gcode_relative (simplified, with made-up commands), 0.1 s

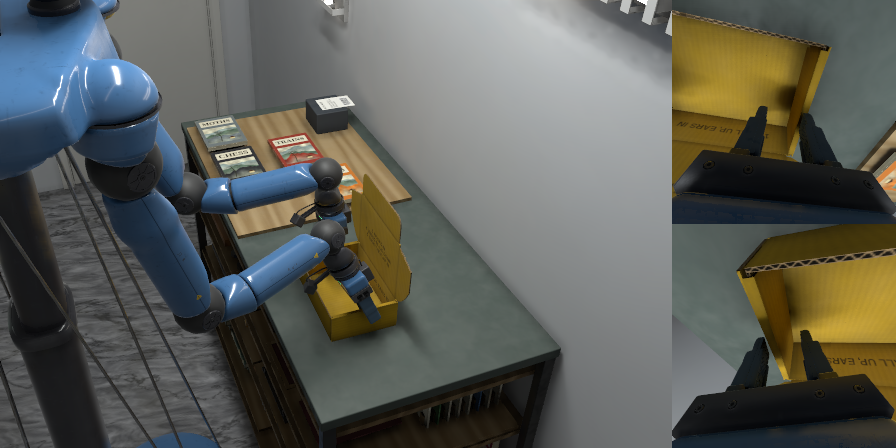R 552 -120 60, 38 -19 -91, 1 98 -20, 43. L 549 87 88, 10 1 -99, 2 100 1, 43. Base. Camera 29 -1215 1189, 30 75 -59, 93 -37 1

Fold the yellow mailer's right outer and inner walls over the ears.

T1 G91 G1 X-0.1 Y0.6 Z1.8 A2.9 B3.8 C0.0 S43.0
T2 G91 G1 X1.0 Y2.3 Z-8.4
